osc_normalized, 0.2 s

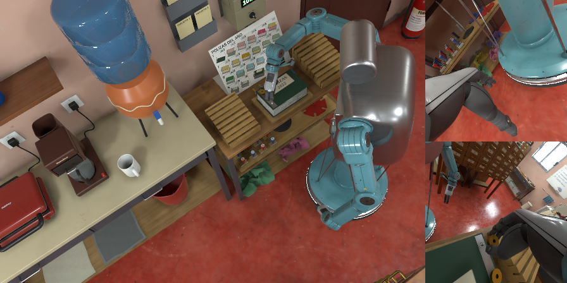R 459 -84 880, 0 0 -100, 13 99 0, 21, tips 15 28 124, 24 63 125, 6 65 125. L 104 322 406, -8 12 -99, -57 81 14, 96, tips 15 12 123, 21 -106 124, 4 -106 125. Base. Camera 210 914 2327, 28 -41 -87, -94 -28 -17

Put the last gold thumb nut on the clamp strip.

[0.010, 0.027, -0.106, -0.007, -0.002, 0.024, 0.87, 0.000, 0.000, 0.000, 0.000, 0.000, 0.000, 0.000, 0.000, 0.000, 0.000, 0.000, 0.000, 0.000, 0.000, 0.000, -1.00, 0.000, 0.000, 0.000, 0.000, 0.000, 0.000, 0.000, 0.000, 0.000, 0.000, 0.000, 0.000]
